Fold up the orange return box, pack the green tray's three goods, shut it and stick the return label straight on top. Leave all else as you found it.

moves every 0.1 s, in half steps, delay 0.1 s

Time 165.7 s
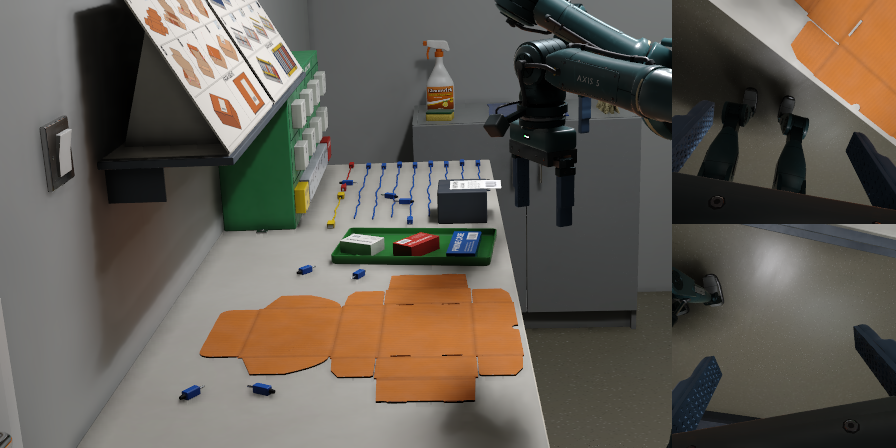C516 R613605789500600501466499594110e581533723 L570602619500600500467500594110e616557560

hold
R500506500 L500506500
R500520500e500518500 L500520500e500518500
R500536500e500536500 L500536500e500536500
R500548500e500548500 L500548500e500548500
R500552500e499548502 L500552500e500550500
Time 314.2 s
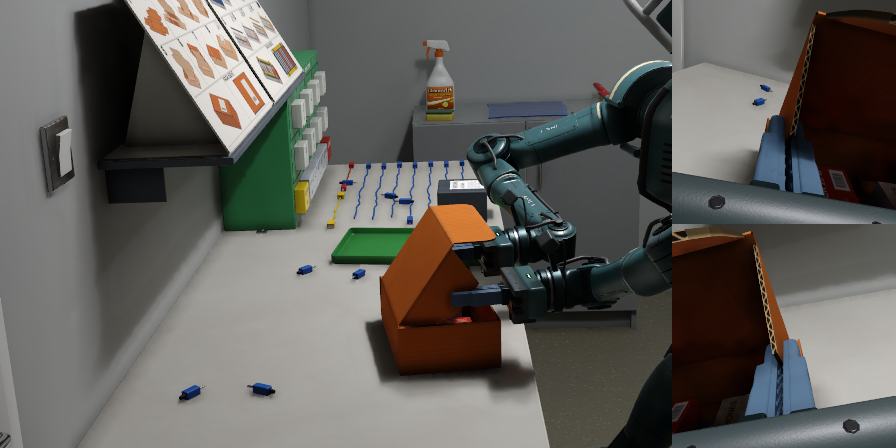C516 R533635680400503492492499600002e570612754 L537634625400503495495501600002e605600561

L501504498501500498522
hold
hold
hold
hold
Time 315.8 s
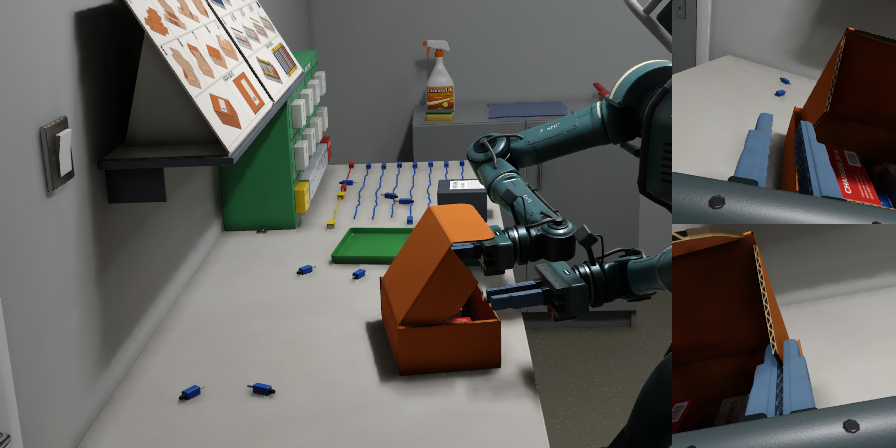C516 R533635680400504493493499600002e570612754 L551633617401509488488499599020e614598555

L496486491508468477500
L496486493507470475500
L496484493505472472500
L495482495502478469500e470472521
L495478495499486466500
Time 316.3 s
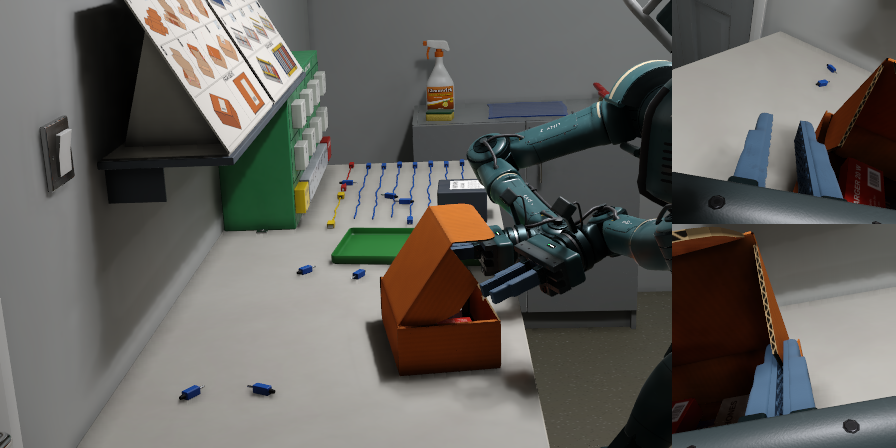C516 R533635680400504492492499600002e570612754 L549629614410529466464498593020e606596560

R498500499 L496476499492500467500
L498476501490512466503
L498478501488518468500
L496478501487522470500
L497478503487524472500
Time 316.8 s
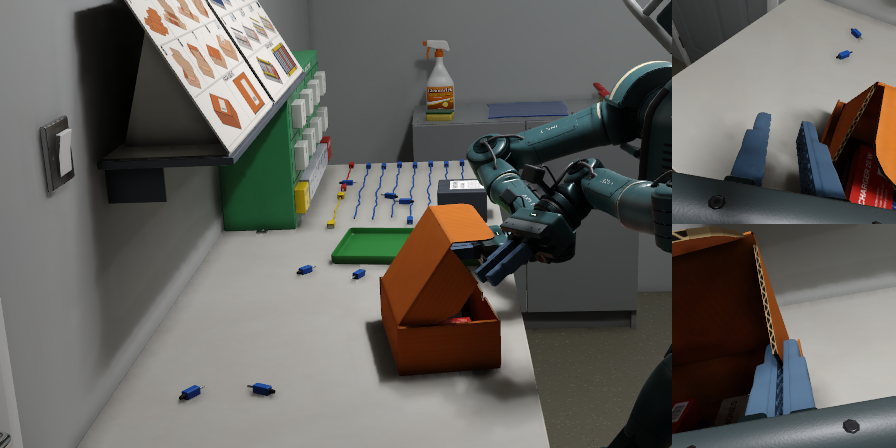C516 R533635680400504492492499600002e570612754 L548624614423551462463514592023e605587561

L497478503489524472500
L497478503489524472500
L498478501487524472500
L498478501487524472500
L498478501487522472503
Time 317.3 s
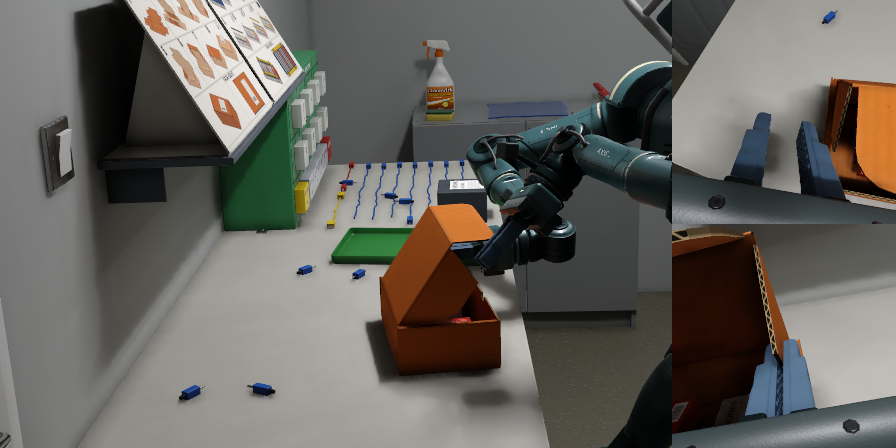C516 R533635680400504493492499600002e570612754 L548617614432568472492532594023e608580558

L498476501487522472500e499472504
L498476501487524472500e498470506
L497478503489524472500
L499478504489524472500
L498478506486526474500
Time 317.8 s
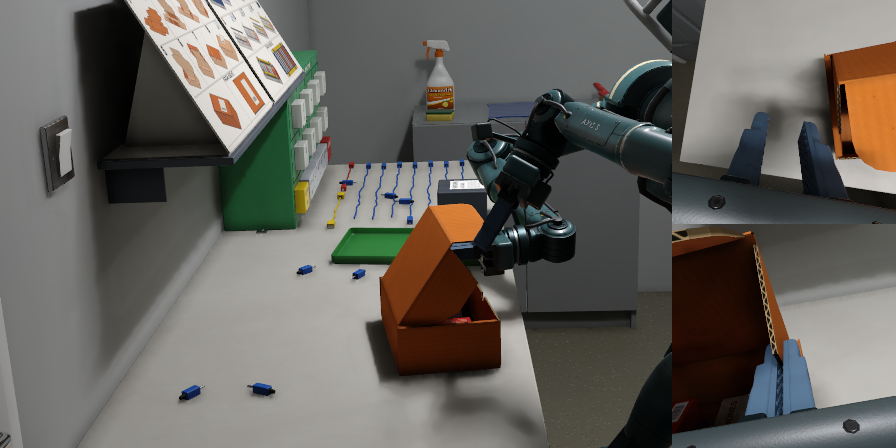C516 R533635680400504492492499600002e570612754 L547612615444579476518540590026e608573560

L498480508488526474505
L496480514488528476500
L495482517490530477510
L494486529491532479500
L494490538495532482506
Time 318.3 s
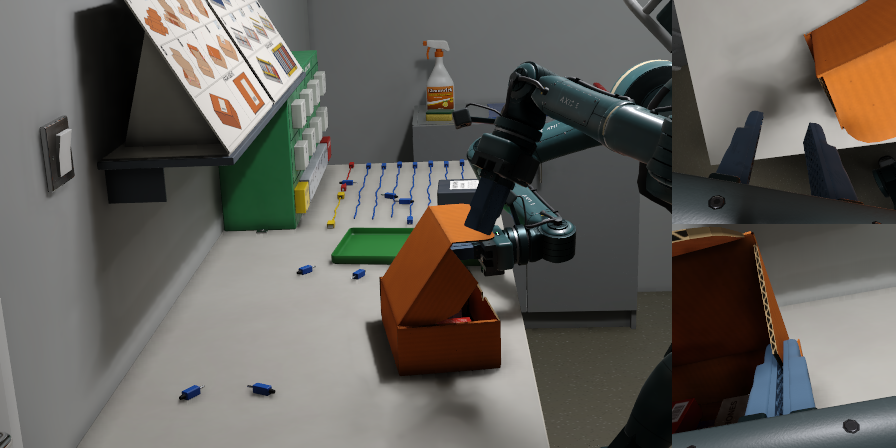C516 R533635680400504493492499600002e570612754 L547606617459588479548541577035e604569564

L492494545498534485500
L491496549499536487506
R500500500 L490498553499538487500
L490498553497538487506e474490536
L492500554497536487500
